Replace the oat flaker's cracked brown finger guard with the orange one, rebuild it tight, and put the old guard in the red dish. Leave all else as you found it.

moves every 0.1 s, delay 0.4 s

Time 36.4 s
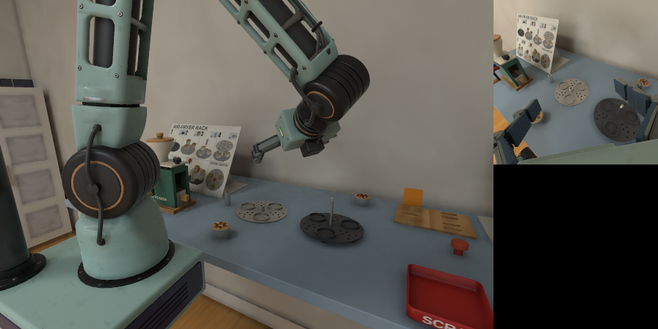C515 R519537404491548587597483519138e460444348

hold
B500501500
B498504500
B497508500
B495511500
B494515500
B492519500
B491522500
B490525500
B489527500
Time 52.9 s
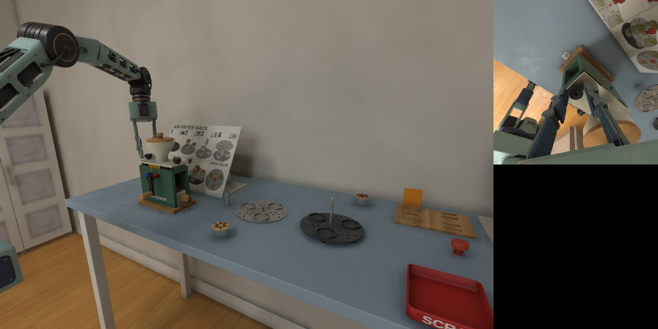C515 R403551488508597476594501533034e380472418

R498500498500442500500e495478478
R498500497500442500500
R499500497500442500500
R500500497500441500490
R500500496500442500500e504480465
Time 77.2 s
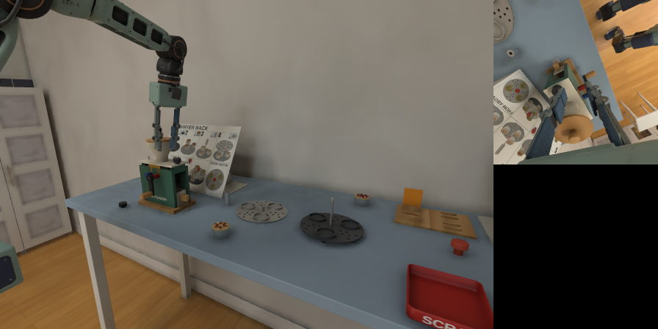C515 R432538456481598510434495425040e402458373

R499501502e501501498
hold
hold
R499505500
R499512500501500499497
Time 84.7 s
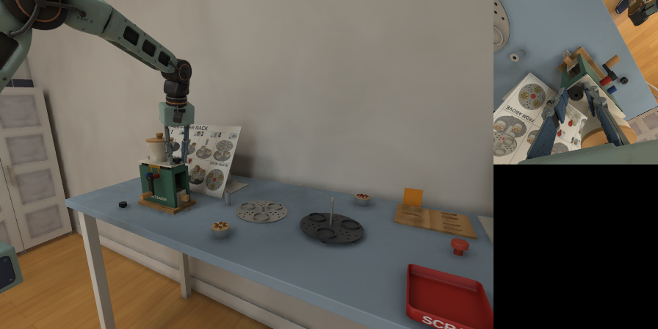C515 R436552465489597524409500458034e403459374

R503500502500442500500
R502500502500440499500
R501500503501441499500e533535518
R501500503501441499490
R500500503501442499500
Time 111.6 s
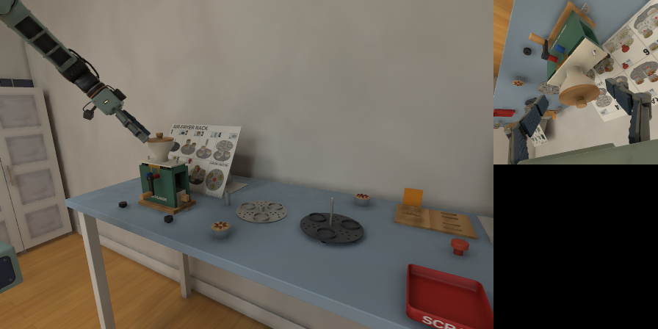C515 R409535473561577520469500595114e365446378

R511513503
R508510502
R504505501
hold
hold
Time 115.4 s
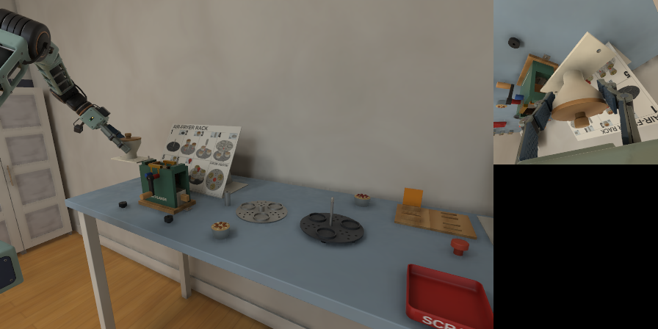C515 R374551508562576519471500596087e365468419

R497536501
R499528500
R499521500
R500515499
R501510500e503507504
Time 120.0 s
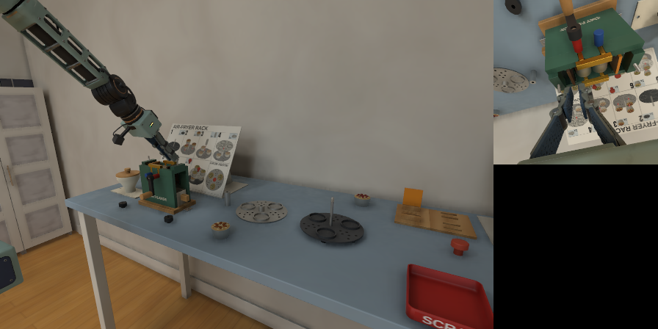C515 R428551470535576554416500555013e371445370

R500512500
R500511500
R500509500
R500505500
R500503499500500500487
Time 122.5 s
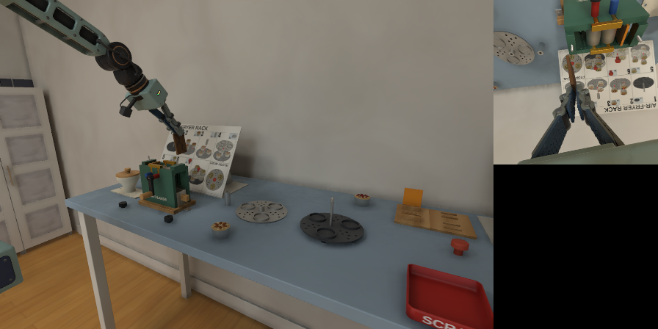C515 R439529468537573557410513542004e366444362

R518544478496488484500
R517543475496488484500
R516543472495487482500
R514539471495486480500
R511535471495487480500
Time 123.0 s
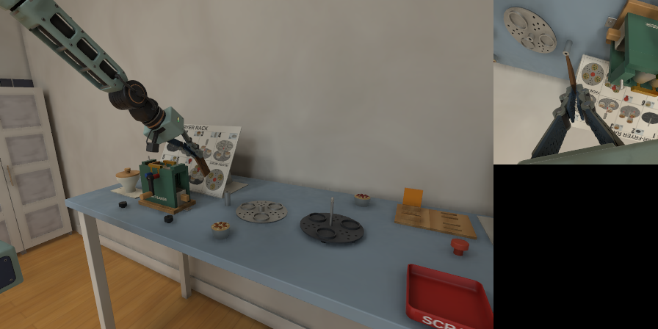C515 R454550458543565563411541519004e382447360

R508534477496490485500
R505532486497493491500e534523498
R502529494498497496500e528520500
R500524498
R500517500
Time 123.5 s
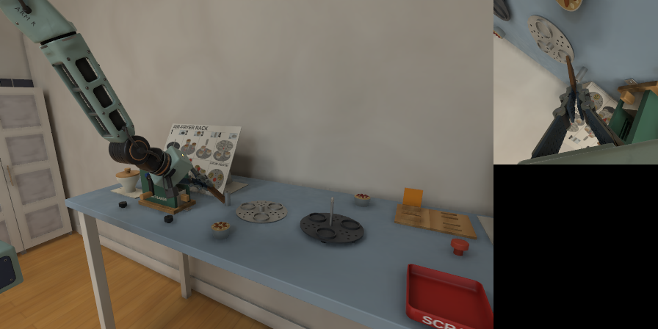C515 R462571443547553570429570494004e400455363

R500511500
R500506500
hold
hold
R498504499500500500510
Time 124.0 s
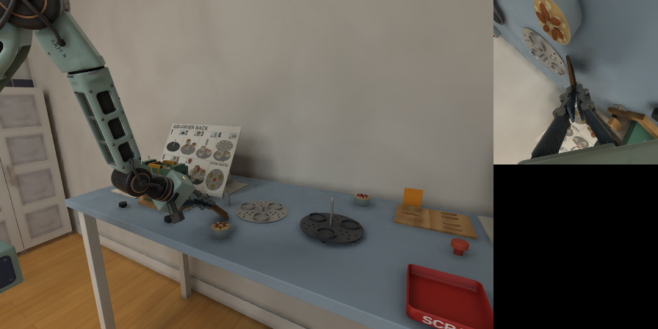C515 R463584441547552572434574490004e414465364

R496507499500500500514
R495508499
R494507499500500500506
R491503496
R489496493500500500505
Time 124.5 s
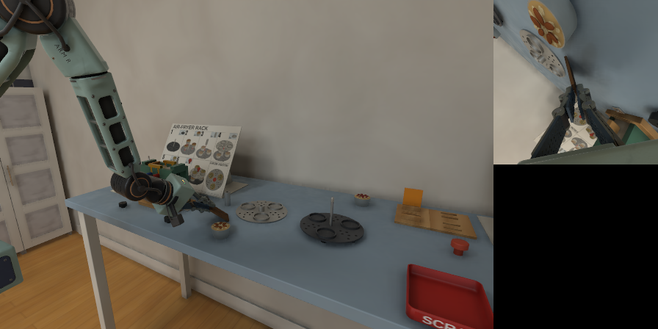C515 R462586440547551572434575490011e415467364

R489489490
R490486489500500501506
R492483489499501505500
R495483489498504511500
R501492492498507518500
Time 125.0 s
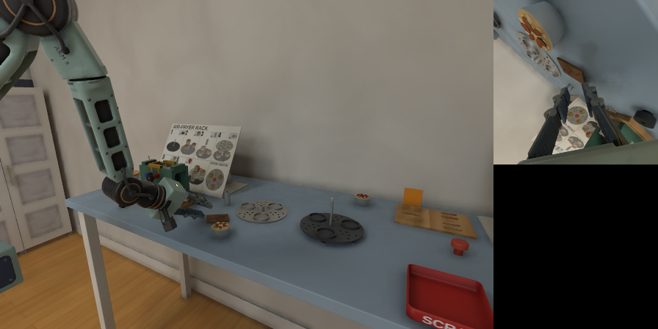C515 R458587438548551572434575490028e416468365

R507500497497510523500
R511502500496514523500
R511500501496518521497
R511496503496521519500
R512493505497523517496
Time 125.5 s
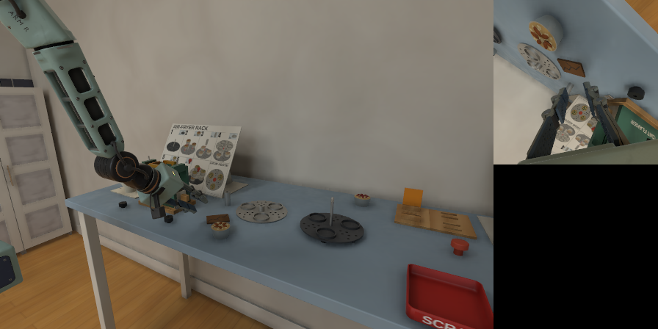C515 R456581432541563566419559494034e403457359

R510491507498524514500
R509488509498526511500
R508484511499527508500
R507482512501527506500
R507480511502528503500e474495533
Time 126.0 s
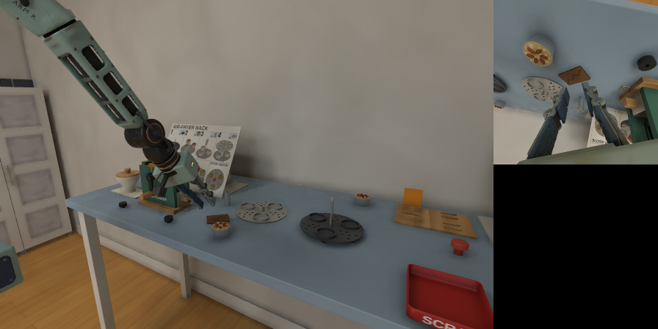C515 R462579434536581546407527525030e400455358

R505478512503529501497
R503478512504528500500
R501478512505528499500
R499479511506529498500
R497479511507528497500
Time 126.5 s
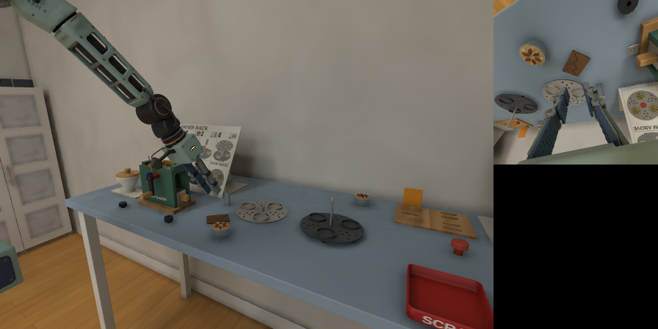C515 R466570440544586526429515569029e388452377

R497481510507525497500
R497483508506521497500
R497488506504516498500
R498493503503510498500
hold
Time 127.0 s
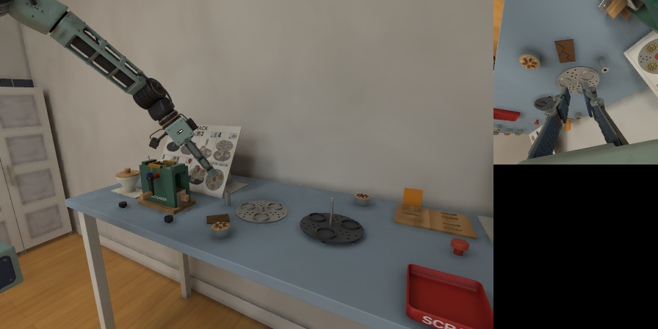C515 R466558446555583510474506596027e375451388

R500500500
hold
R500500501
hold
B500499500
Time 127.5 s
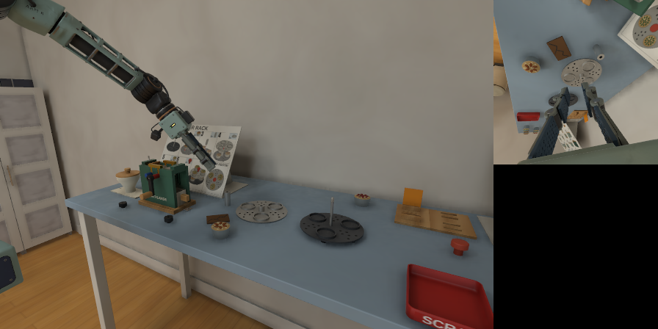C515 R465553448559581503495500600027e371452392

B501496500
B502493500
B503491500
B504489500
B505486500
B506483500
B507481500
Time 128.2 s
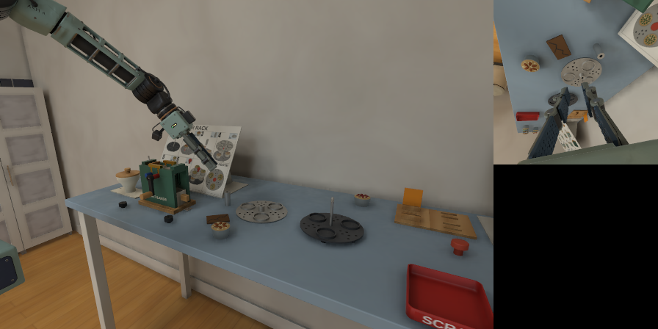C515 R466553448559581503494501600027e373452392

B507479500
B508477500
B508475500
B509472500
B510471500
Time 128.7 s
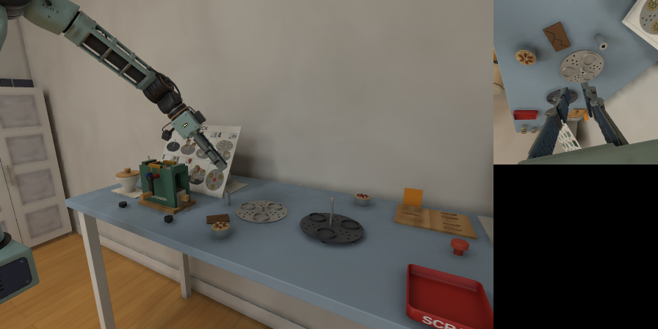C515 R475553447559581503494501600027e382452390

B511469500
B511468500
B512466500
B512465500
B512464500
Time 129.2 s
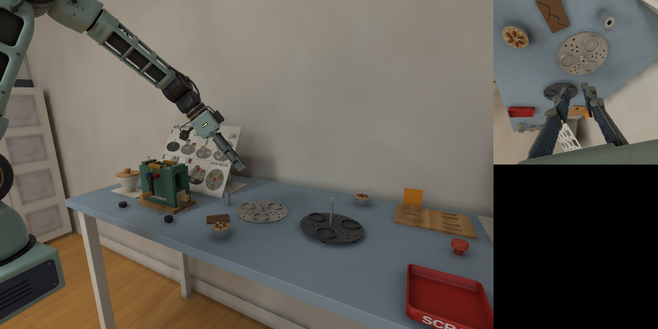C515 R490553444559581503494500600027e396452388

B513462500
B513461500
B513461499
B513462499
B513461500
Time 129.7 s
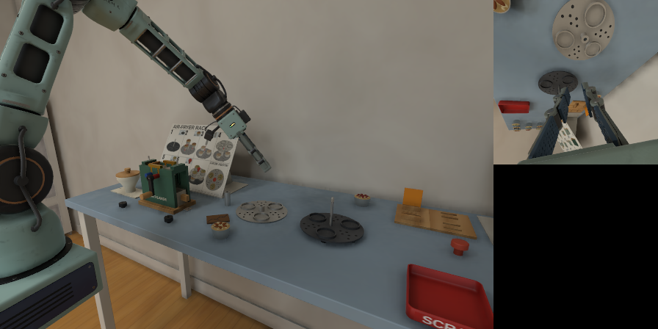C515 R509553441559581503494501600027e416452385

B514460500
B514461500
B513461500
B513462500
B513462500
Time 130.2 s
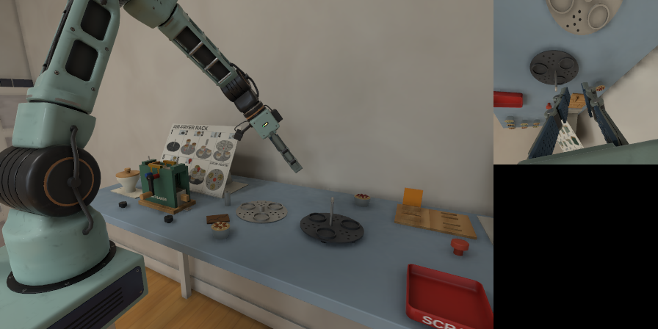C515 R532553438559581503495501600027e439452381

B513463500
B512463500
B512463500
B512465500
B512467500
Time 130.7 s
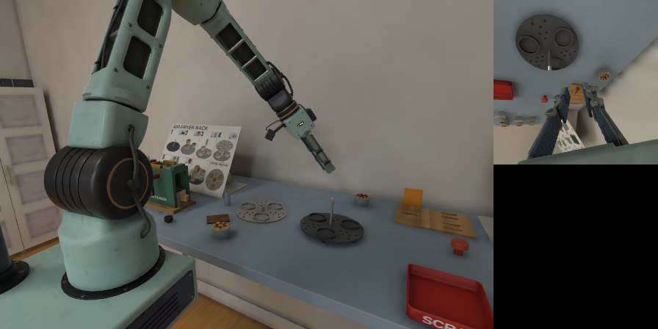C515 R555553434559581503495501600027e461452378

B511469500
B510470500
B509472500
B509473500
B509475500
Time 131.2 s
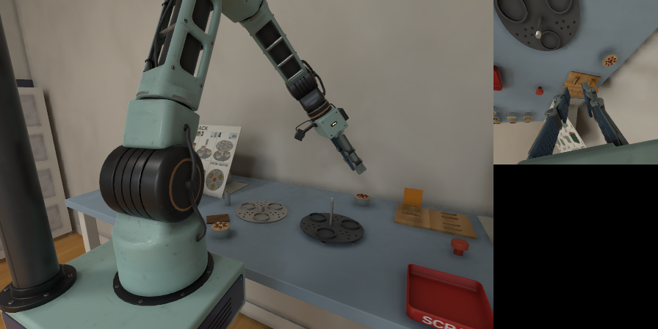C515 R575553431559581503495501600027e481452375

B508477500
B506480500
B506482500
B505485500
B504488500
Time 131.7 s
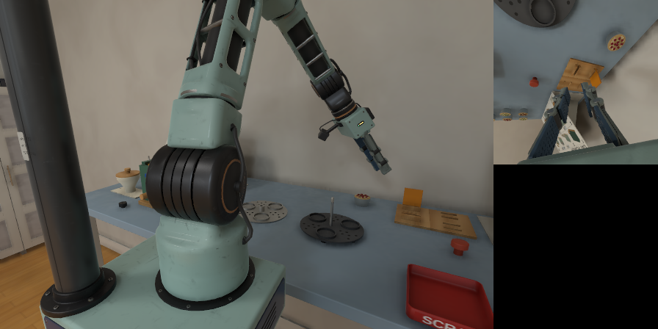C515 R591553428559581503495500600027e497452372

B503490500
B503492500
B502495500
B501497500
hold
